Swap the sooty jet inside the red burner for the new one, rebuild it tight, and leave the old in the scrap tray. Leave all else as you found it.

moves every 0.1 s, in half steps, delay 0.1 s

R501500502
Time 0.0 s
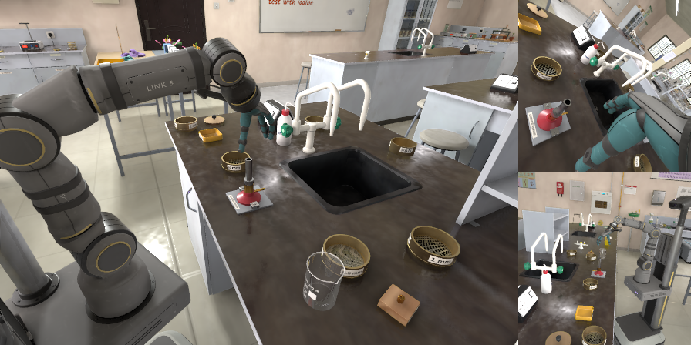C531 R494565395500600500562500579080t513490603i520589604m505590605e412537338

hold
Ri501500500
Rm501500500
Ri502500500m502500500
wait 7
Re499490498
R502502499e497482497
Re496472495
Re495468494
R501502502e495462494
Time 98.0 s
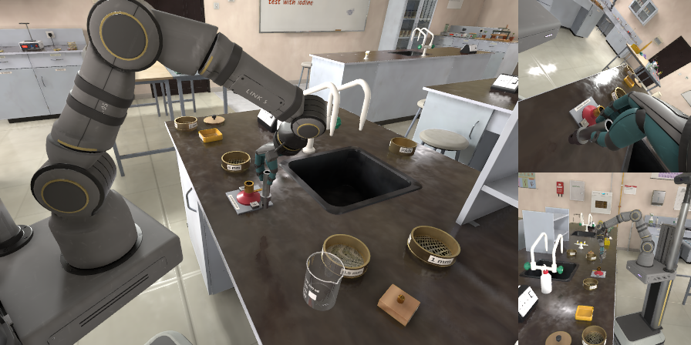C531 R501589390500600500446500584012t513526604i519550604m505552606e450507354

R502560499
R500544500500502500500
R500528500
R500520500
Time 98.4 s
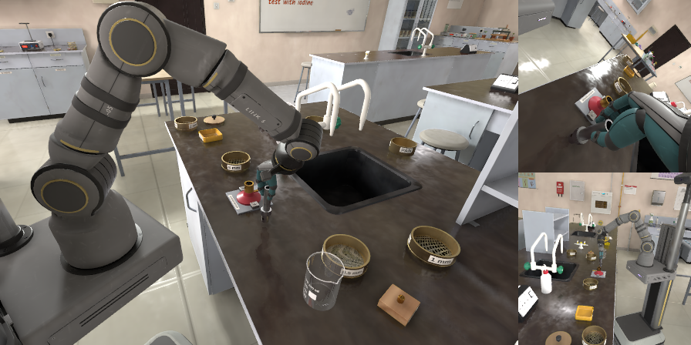C531 R501599389500600499452501588012t513526604i519550604m505552606e453509355

R500516500
R500514500
hold
R500506500
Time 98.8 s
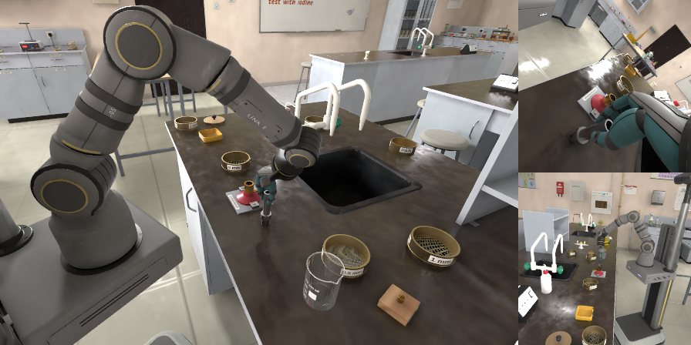C531 R501602389500600500452500588012t513526604i519550604m505552606e455510355

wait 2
Rt500505499i500498499m500498499
R501504502500502500500t500501500i500500501m500500501
Rt500499500i500501500m500501500
R501502502500500500500t500498500i500502500m500502500
R500488500t500498500i500502500m500502500
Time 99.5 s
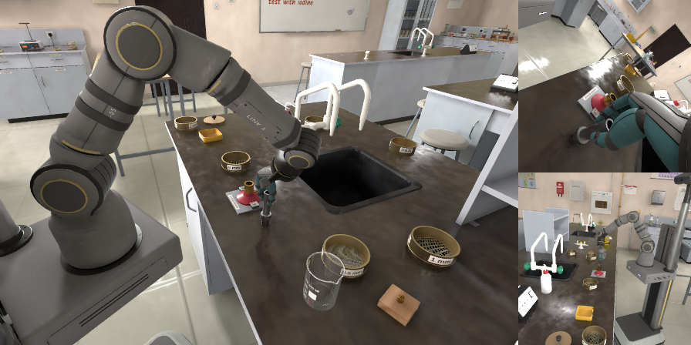C531 R501603389500600500453500588014t512525605i519551605m505552606e455510355

R500472500t500497500i500503500m500503500
R500452500t500492500i500509501m500509500
R500440500t500488500i500514501m500514500
R498444507
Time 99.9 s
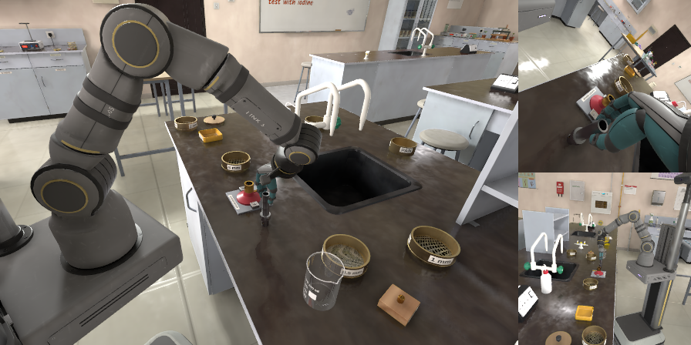C531 R501598389501600500452500588026t512519605i519557605m505559606e452508354

R493456516
R485474536i501503500
R475486557
R463494580
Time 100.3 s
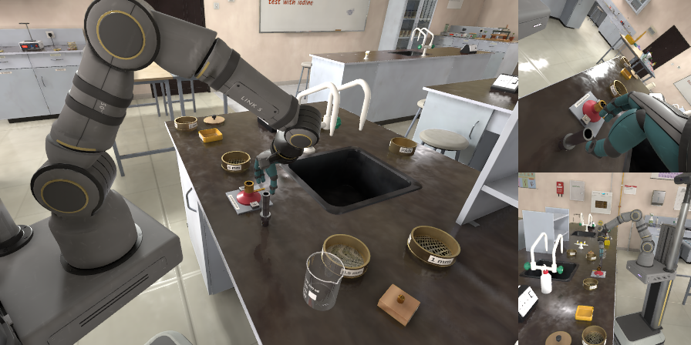C531 R500592391501600500452500588043t512511605i519567606m505568606e449506354

R454498598
R453502602
R457506596
R466520575
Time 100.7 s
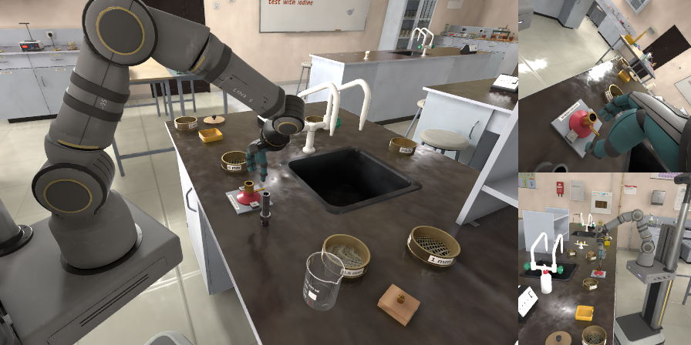C531 R493592407501600500452501588044t512511605i520567606m505568606e446505358

R475534555
R484544531
R493544516
R497532505
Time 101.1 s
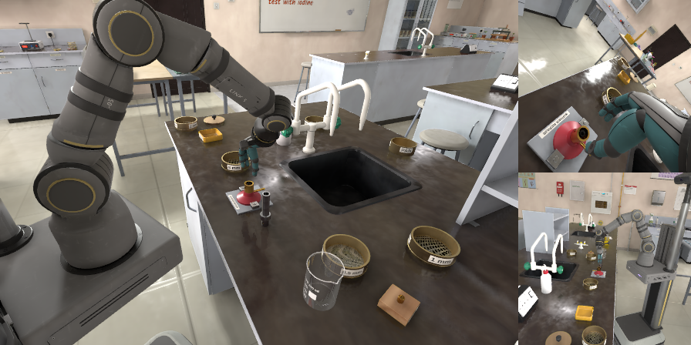C531 R489596415500600500452500588044t512511605i520567606m505568606e447506361

hold
hold
hold
hold
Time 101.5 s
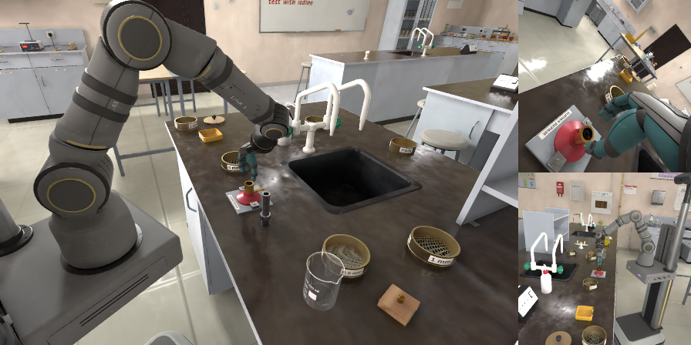C531 R489600416500600500452500588044t512511605i520567606m505568606e449508361

R503510500t500501500i500499500m500499500
R503524500t501506500i500497500m500497499
R503538500t500502500i500498500
R501548502t501504499i500498499m500497499
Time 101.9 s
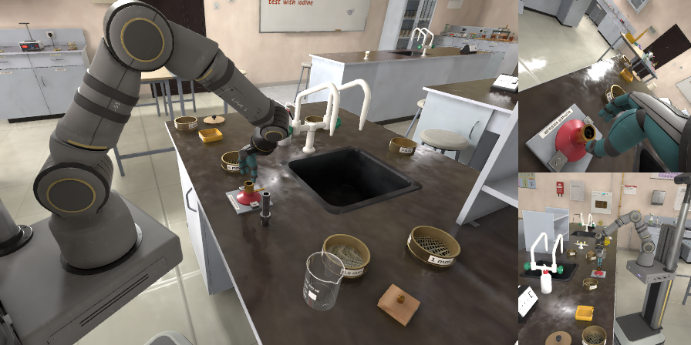C531 R489602416500600500452500588040t513513605i520566606m505566605e450508362

R500548500t500499500i500500499m500499500
R500540500i500501500m500501500
R500526500m500501500
hold
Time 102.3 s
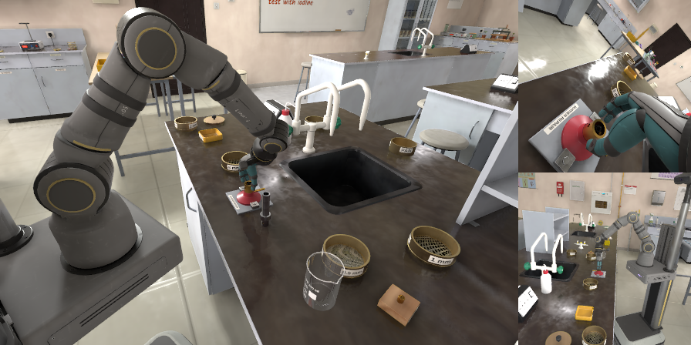C531 R489609416500600500452500588039t513514604i520566605m505565605e454511363

hold
hold
R502500499
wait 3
Rt500506500i500494500m500495500
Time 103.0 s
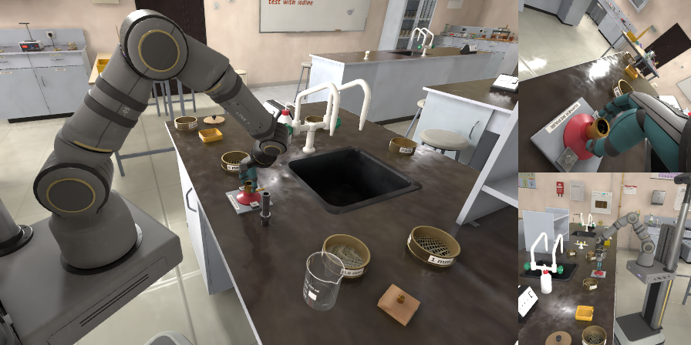C531 R489610416500600500452500588040t513513605i520566605m505566605e455511363

Rt500512500i500489500m500489500
Ri500488500m500489500
Rt500503500i499498500m500499500
Rt501507498i499497499m500499499
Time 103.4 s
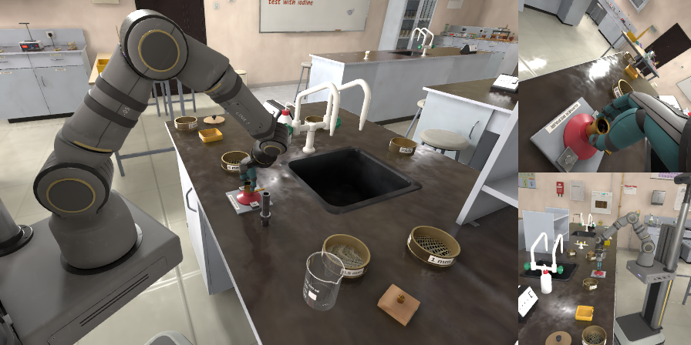C531 R489610416500600500452500588023t512521605i521557606m505557605e455511363

R500500500t501512496i499496498m500497498
R500496500t501510498m500496499
R500488500t500507498
R500480500
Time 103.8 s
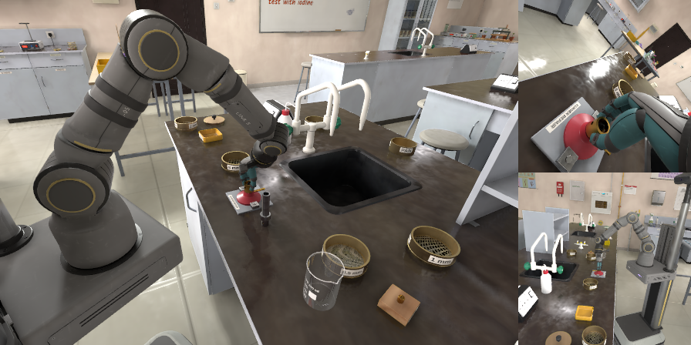C531 R489610415500600500452500588021t513523604i520557605m505557605e454511363

R500476500
R500472500t501508498
R501462502
R501458502
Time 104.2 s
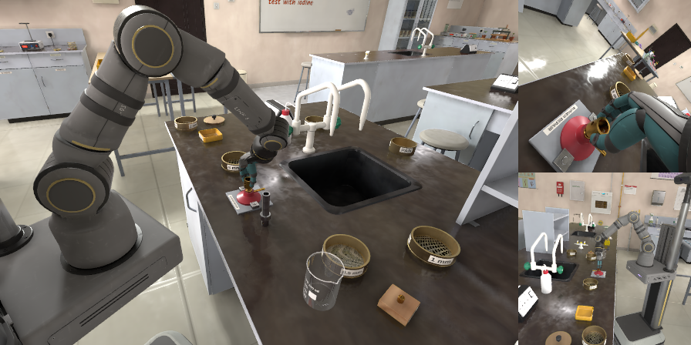C531 R489606415500600500452500588022t512523604i520557605m505557605e453510362

R500460500i499495499m500496499
R500468500
Rt501509498
hold
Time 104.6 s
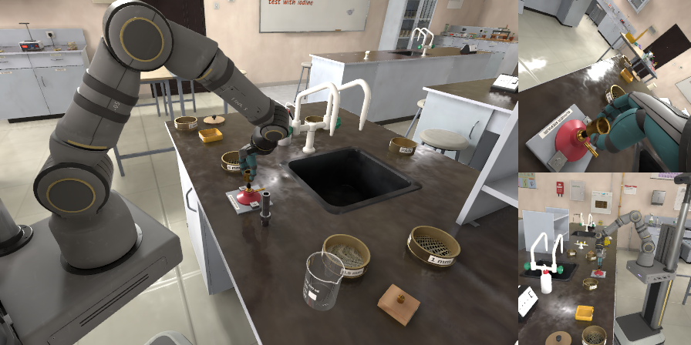C531 R489600416500600500452500588021t512523604i520557605m505557605e450508362

hold
hold
R491498511t501510498i500494499
R478500524
R459500545m500495499
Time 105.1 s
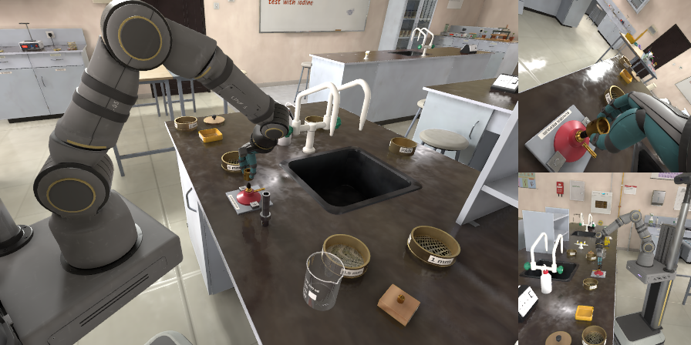C531 R489600416500600500452500588021t512523604i520557605m505557605e449508361

R439500561m500495498
R425500576t502511497
R419502584
R425514576
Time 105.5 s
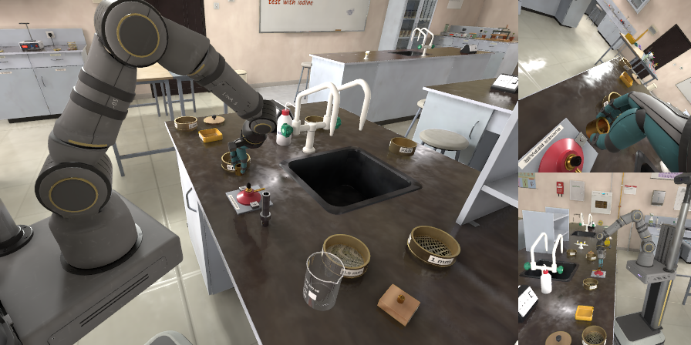C531 R481600424501600500452500588021t512523604i521557605m506556605e446507363

R438530563
R458552540
R477572525
R489576512
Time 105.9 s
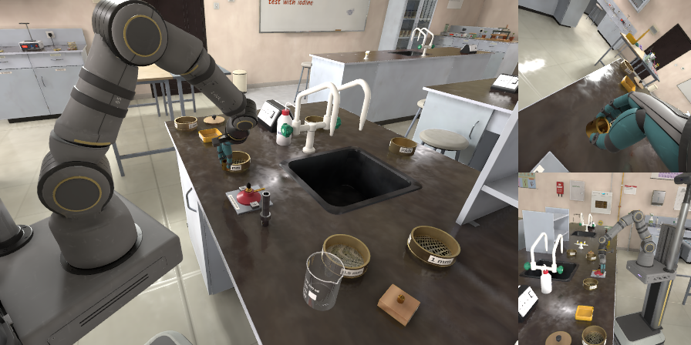C531 R469605436500600500452500588021t513523604i521557605m506557605e447509369

R497570505
R500552500
R500536500
R500524500
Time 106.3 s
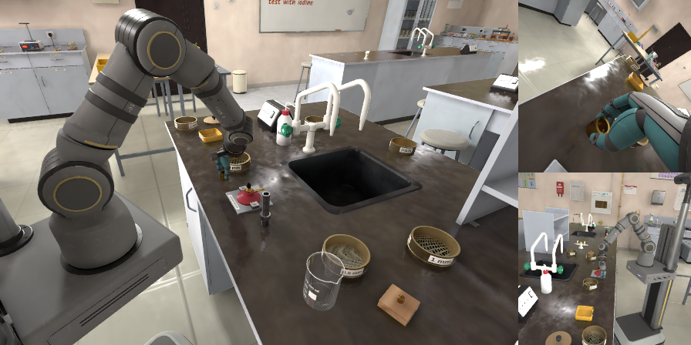C531 R469616437500600500452500588021t513523604i521557605m506557605e452513371

R500516500
R500510500
hold
R502502499
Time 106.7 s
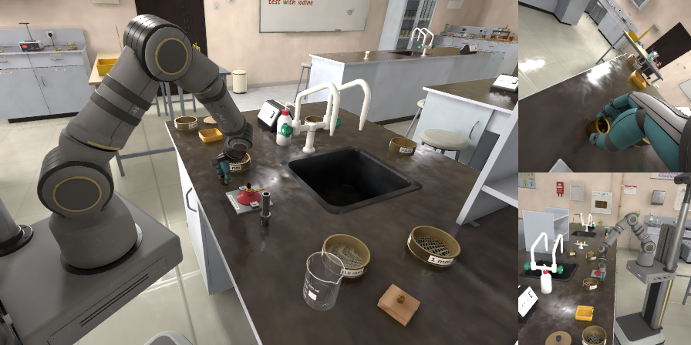C531 R468618437500600500452500588021t513523604i521557605m506557605e453514372

hold
hold
hold
hold
hold
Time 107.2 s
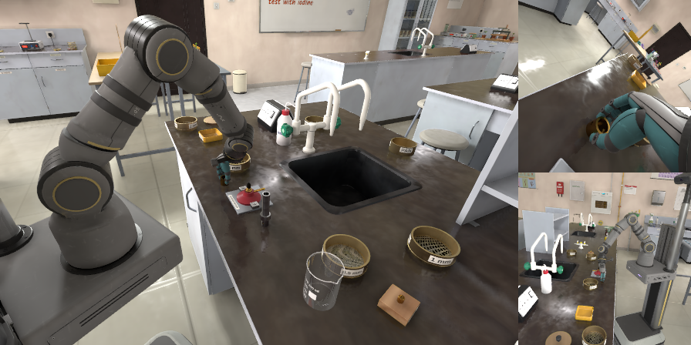C531 R469619436500600500452500588021t513523604i521557605m506556604e454514372

Rt500505498i499497499m500498499
Rt499500500i500499500m500499500
Rt500499500i500501500m500501500
R500498500t500499500i500502500m500502500
R500486500t501499500i500503500m500503500
R500468500t501498500i500503500m500503500
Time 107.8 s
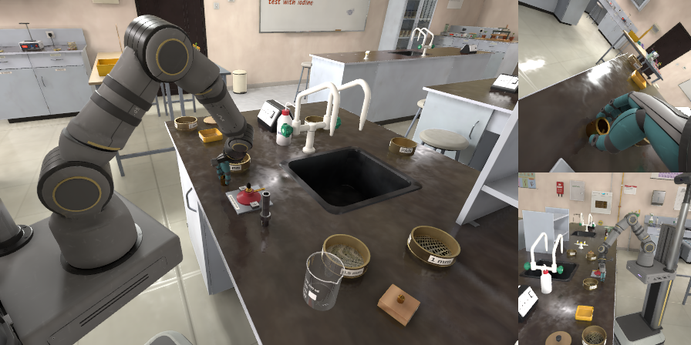C531 R468619436500600500452500588025t513521604i521558605m506558604e453514372

R500446500t500494500i500505500m500506500
R502428499m500504501
R505420496i499503500
R512420490
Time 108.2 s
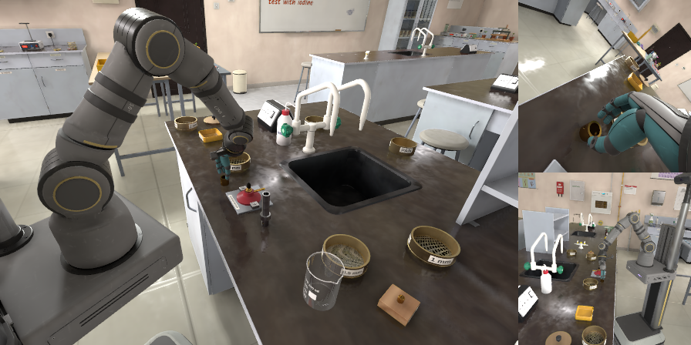C531 R468612436500600500452500588033t513517604i521563605m506563605e450511370

R525436477m500501500
R541454458
R559474440
R573488426
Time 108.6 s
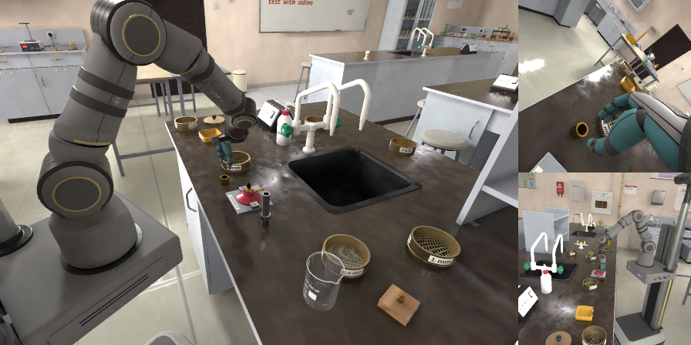C531 R473600432501600500452500588036t513515604i520564605m506564605e445506365

R578496419
R576498423
R564500436
R548500452
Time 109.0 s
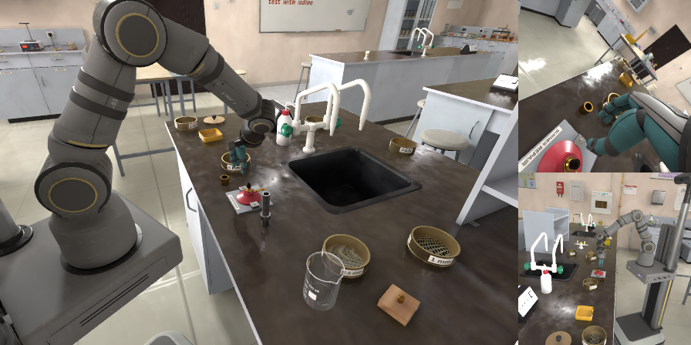C531 R483599422500600500452500588037t513515604i520564605m506564605e447507362

R528500471
R514500486
hold
hold
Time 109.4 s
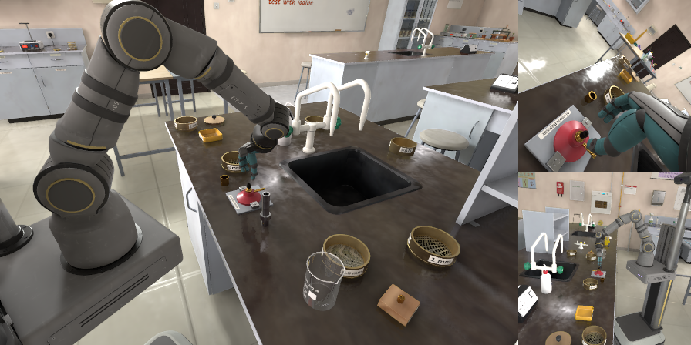C531 R489599415500600500452500588037t513515604i520564605m506564605e450508361

hold
R500512500t500503500i500497500m500497500e502504509
R500526500t500505500i500495500m500495500
R500538500i500495500m500495500
